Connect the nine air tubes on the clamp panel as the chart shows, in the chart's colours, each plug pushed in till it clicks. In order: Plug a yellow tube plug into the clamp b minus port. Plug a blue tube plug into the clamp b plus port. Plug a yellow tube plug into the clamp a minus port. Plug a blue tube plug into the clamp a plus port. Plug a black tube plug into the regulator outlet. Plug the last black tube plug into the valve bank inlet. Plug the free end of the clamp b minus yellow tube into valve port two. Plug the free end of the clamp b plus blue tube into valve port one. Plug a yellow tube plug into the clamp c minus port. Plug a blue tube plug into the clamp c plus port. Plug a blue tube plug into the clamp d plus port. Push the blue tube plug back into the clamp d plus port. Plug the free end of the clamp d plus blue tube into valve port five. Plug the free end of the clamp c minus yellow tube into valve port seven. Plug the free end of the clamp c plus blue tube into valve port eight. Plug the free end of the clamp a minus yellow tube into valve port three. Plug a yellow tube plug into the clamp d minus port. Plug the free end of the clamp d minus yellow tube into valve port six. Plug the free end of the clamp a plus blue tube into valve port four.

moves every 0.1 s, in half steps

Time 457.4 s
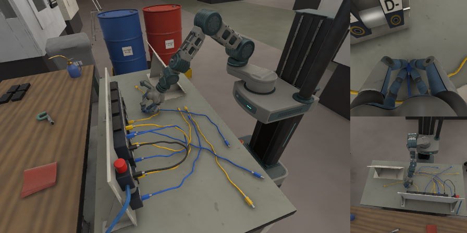C540 R449651449437578502557544569018t500483657i517500657m500520657r480500657e534546462

Rt500505500i495500500m500495500r505500500
Rt500505500i495500500m500494500r505500500
Rt500505500i495500500m500493499r506500499
Rt500505500i495500500m500492499r507500499
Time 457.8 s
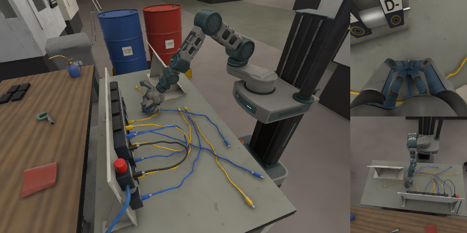C540 R449651449437578502557544569009t500489658i512500658m500518659r482500659e534546462

Rt500506500i494500500m500491499r508500499
Rt500505499i494500499m500490498r509500498
Rm500489497r510500497
Ri494500498r512500497
